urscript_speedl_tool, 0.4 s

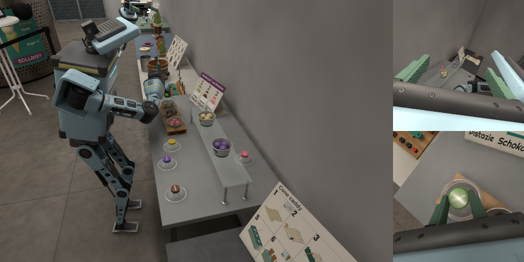R -205 778 1543, 25 83 49, 90 0 -45, 39. L -293 263 1618, 61 8 -79, -78 -10 -62, 110. Base. Camera 915, 0 58 82, 100 0 0

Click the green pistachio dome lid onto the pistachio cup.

speedl(in_tool([-0.019, -0.001, 0.027, 0.00, 0.00, 0.00]), a=5) # right
rq_move(185) # right
speedl(in_tool([0.000, 0.000, 0.000, 0.00, 0.00, 0.00]), a=5) # left
rq_move(0) # left
set_base([0.000, 0.000, 0.000])
